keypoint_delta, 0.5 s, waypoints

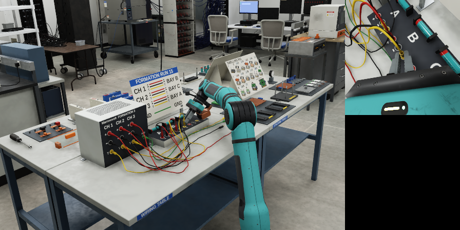R 42 718 1820, -59 75 -29, -44 -1 90, 11. Camera 795, -2 35 94, 100 5 0

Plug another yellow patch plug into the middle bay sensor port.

R500514500494501510504501491
